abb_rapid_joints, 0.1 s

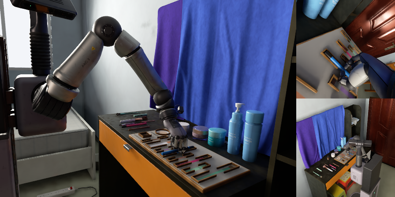R joints 151 12 -12 112 -61 -48 125, 430 -359 763, 0 0 -100, -7 -100 0, 3, tips 15 27 91, 15 48 92, 5 38 54, -9 34 49. Torso joints 557. Base. Camera 6 -849 1061, 51 84 -18, 86 -51 3
MoveAbsJ [150.8,11.6,-11.8,111.6,-60.7,-47.5,124.5], vmax, fine, tool0;
g_MoveTo 3.2;
Set_thumb [14.8,26.8,90.8];
Set_index [15.3,47.6,92.2];
Set_middle [5.2,37.6,54.1];
Set_ring [-8.5,34.5,48.8];
Set_torso [556.7];
Set_base [0.0,0.0,0.0];

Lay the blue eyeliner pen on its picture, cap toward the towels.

g_MoveTo 8.3;
Set_thumb [14.8,22.8,90.9];
Set_index [14.3,51.6,92.2];
Set_middle [5.2,37.7,54.0];
Set_ring [-8.6,33.9,48.5];
